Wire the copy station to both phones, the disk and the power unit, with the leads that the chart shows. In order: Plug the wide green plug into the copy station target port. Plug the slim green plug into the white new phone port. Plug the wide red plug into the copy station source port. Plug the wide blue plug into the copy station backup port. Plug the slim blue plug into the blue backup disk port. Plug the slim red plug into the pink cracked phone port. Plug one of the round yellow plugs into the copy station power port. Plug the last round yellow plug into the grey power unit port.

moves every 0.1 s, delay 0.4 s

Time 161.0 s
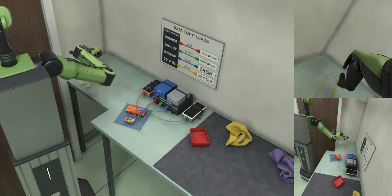C540 R422792693518593533548463580008t518531607i518563608m507543574r490540566e449761599

R499512500e500516502
hold
hold
hold
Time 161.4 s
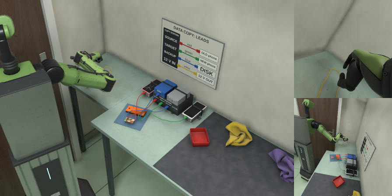C540 R422802693518593533548463580008t518531607i518563608m507543574r490540566e449771600

hold
hold
R498502499502493499500
R495504497504485499500
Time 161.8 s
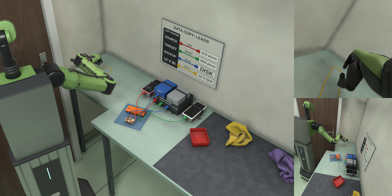C540 R421804693518593533548462579008t518531607i518563608m507543574r490540566e449773600

R491506493505478499500
R488507492503474500500
R487507494500472500500
R486506497496472500500
